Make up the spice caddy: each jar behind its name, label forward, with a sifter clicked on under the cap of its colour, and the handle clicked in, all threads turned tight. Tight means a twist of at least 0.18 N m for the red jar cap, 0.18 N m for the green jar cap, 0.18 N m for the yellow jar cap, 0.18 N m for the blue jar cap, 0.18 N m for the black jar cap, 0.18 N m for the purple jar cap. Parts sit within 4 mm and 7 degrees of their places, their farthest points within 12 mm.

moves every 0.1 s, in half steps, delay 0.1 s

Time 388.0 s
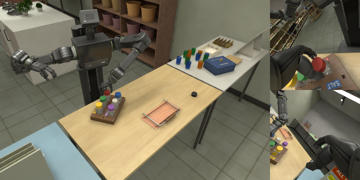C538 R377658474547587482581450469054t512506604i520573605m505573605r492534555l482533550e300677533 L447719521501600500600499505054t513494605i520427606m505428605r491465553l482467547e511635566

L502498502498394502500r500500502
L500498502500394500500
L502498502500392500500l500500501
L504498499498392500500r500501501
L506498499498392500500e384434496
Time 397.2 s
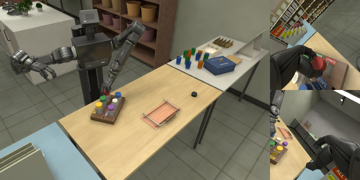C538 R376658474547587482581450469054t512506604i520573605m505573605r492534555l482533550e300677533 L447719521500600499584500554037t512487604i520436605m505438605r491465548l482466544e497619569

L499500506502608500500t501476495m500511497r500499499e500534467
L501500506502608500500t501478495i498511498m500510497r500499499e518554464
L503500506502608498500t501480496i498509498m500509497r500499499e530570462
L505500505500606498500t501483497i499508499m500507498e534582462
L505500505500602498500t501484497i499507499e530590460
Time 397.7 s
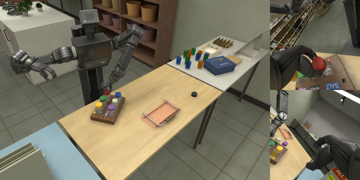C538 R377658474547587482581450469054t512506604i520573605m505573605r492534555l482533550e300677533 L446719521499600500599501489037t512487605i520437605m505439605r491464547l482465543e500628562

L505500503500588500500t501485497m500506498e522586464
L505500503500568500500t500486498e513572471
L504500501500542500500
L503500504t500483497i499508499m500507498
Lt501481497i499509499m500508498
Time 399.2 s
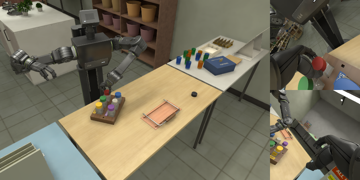C538 R377658474547587482581450469054t512506604i520573605m505573605r492534555l482533550e300677533 L447719522500600500580500440041t512489605i520434606m505436605r491464547l482465543e504642557

Lt500506500i500494500m500492500r500500501l500500501
Li500494500r500503503l501502503
Lt501504500r500502505l500501503
Lt501501500r500501503l501502503
Lr500500502l500501504
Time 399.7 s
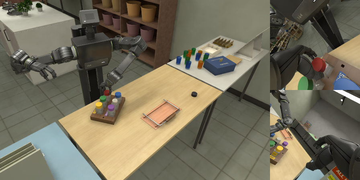C538 R377658474547587482581450469054t512506604i520573605m505573605r492534555l482533550e300677533 L447719522500600500580500440054t513494605i520428606m505428605r492466551l482467546e504642557

Lr500500502e504508499
L500498502500494500500e513516502
L500498502500480500500r500500502l500500501e528524511
L500498502500460500500r500500502l501500501
L502500502500434500500
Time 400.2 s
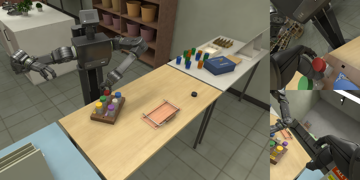C538 R376658474547587482581450469054t512506604i520573605m505573605r492534555l482533550e300677533 L447719521500600500585500447054t513494605i520427606m505428605r492466554l482467549e507644558

L500498502500416500500
L500498502500406500500r500500501
L500498502498402500500
L502498502498400500500
L502498502498400502500
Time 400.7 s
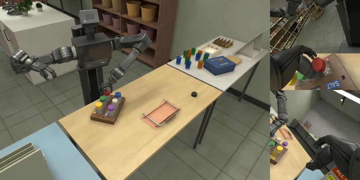C538 R377658474547587482581450469054t512506604i520573605m505573605r492534555l482533550e300677533 L447719521501600500600499507054t513494605i520427606m505428605r492466555l482467550e511636567

L502498502498400502500
L500498502500400502500
L500498502500398500500
L502498502498398500500
L506498501498398498500e382430496
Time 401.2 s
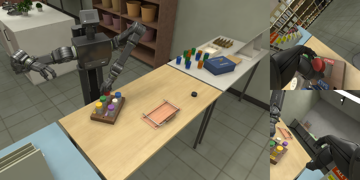C538 R377658474547587482581450469054t512506604i520573605m505573605r492534555l482533550e300677533 L446719521499600501572500570054t513494605i520427606m505428605r492466555l482467550e496617569

L508498501498404498500t500496500i500503500m501504500e400452495
L508500501498416498500t500491500i500508500m501505500e426472493
L507500503500434498500t500490500i500510500m500505500e450486492
L505500503500460498500t500496500i500504500m500505500
L503500504500480498500t500502500m500505500
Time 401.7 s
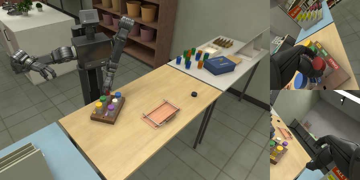C538 R377658474547587482581450469054t512506604i520573605m505573605r492534555l482533550e300677533 L447719521500600500524500597041t512488605i520434606m505434605r492466555l482467550e482611568

Lt501490499i499507499m500505499r500500499
L501500504500504500500t503472493i498515497m499511497r500500498l500500498
L500502502500522500500t504460485i498520495m499517494r500500497
L500504502500546500500t503468490i498517496m500514496
L498504502500574500500t502475493i499514497m500511497r500500498l501500498
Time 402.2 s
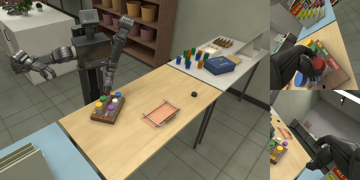C538 R376658474547587482581450469054t512506604i520573605m505573605r492534555l482533550e300677533 L447719521500600500532500595037t513485604i520436605m505435605r492467553l482467548e485612568

L498508502500594500500t502477494i499513497m500510497r500500498
L500510502500606500500t502479495i499512498m500509498r500500498l501500498
L503510504500608500500t501482496i499510498m501507498r500500498l500500498
L503510504500596500500t501484497i499508499m501505499r500500498
L503510504500576500500t501485497i499507499r500500498l500500498
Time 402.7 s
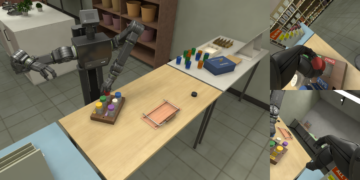C538 R377658474547587482581450469054t512506604i520573605m505573605r492534555l482533550e300677534 L447720521500600500587500550038t514486604i520436605m505436605r492467550l482467545e501621569

L503510504500548500500t501481497i499509499m500506499r500499498l500499498
Lt499476494i499512498m500508498
Lt499471492i499515497m500511497
L501508504t498470491i499516496r499499499l500499499
hold
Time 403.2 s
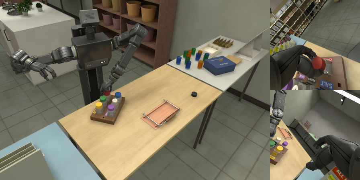C538 R376658474547587482581450469054t512506604i520573605m505573605r492534555l482533550e300677534 L447720521500600499593500537037t516485604i520436605m505436604r491465547l482465543e504625568

Lt497472492i499515497r500499499
hold
Lt496475494i499513498m501509498r500499500l500499500
L501508504500520500500t496477494m501508498
L501508504500548500500t495478495i499512498e520542484
L500508502500570500500t495479495m500507498
L502508502502582500500t495479495i500511498m500507499
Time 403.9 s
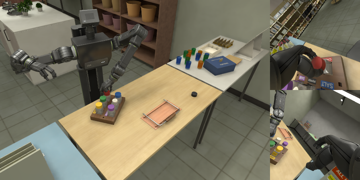C538 R376658474547587482581450469054t512506604i520573605m505573605r492534555l482533550e300677533 L447720521500600499597500524037t515486604i519436605m505436604r492464547l482465543e506628567

L503508504502568500500t495478495
L501508504500544500500t495475493i499513497m501509498
Lt492473492i499515497m501510498
L501508506t489473492i500516497
Lt488473492
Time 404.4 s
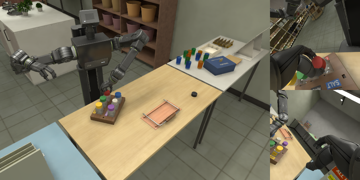C538 R376658474547587482581450469054t512506604i520573605m505573605r492534555l482533550e300677533 L447720521500600499600500491036t520485604i518435605m504437604r492464547l482465543e507634564

Lt487473492
Lt486475492i500515497m502508498
Lt485476492
Lt494484497i500509499m501505499
L501504506t497496500i500502500m500501500
L499500506502506500500t500501500i500499500m500499500
L499496506t499501500i500499500m500499500
L499494506t499502500i500498500m500498500
Lt499502500i500498500m500498500
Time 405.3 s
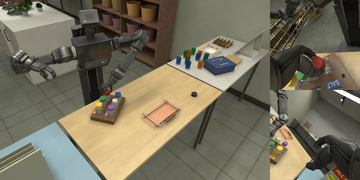C538 R377658474547587482581450469054t512506604i520573605m505573605r492534555l482533550e300677533 L447720521500600500599500489040t520487604i518433605m503435605r492464547l482465543e507633564

Lt497508500i501494500m501493500r500500501l500500501
Lt495507500m501493500r500501504l501502504
L500498502t495505500m502495500r500501503l500501503
Lt496502500i501499500r500501505l500502504
Lr500501504l500500503
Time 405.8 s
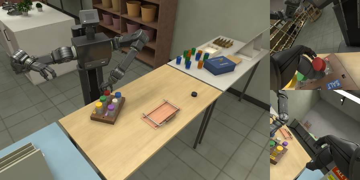C538 R377658474547587482581450469054t512506604i520573605m505573605r492534555l482533550e300677533 L447719521500600500599500488054t515494604i519427605m505428605r492465551l482466546e507633564

Lt498500500r500501504l500500501
Lr500500502l500500501
hold
Lr500500501l501501502
L503500504l501500501
hold
Ll500500501
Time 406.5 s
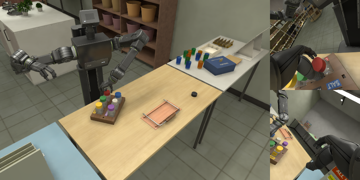C538 R377658474547587482581450469054t512506604i520573605m505573605r492534555l482533550e300677533 L447719521500600500599500488054t513494604i520427605m505428605r492466556l482467549e507633564

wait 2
R501496504 L501496504
R501486504e500486500 L501486504e500488500
R501468504e500470500 L501468504e500470500
R501450504e502452498 L501450504e500454500
R501436504e501442496 L500438502e500444502
